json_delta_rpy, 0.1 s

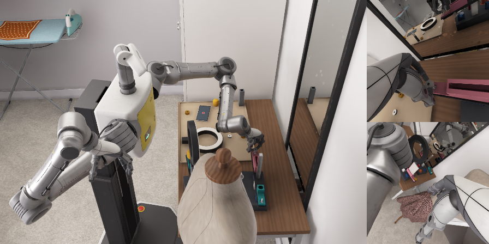R 129 -428 570, -3 -23 -97, 76 63 -17, 104, tips 9 -10 133, 25 112 135, 7 113 135, -11 113 131. L 593 202 142, 1 -5 -100, -71 -71 3, 8, tips 17 -34 122, 18 -69 124, 7 -48 72, -11 -45 65. Base. Camera 588 -1190 1515, -19 73 -65, 98 22 -4

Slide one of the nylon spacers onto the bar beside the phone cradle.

{"left": {"position": {"x": -0.1, "y": -0.2, "z": -2.1}, "grip": 0.00}}
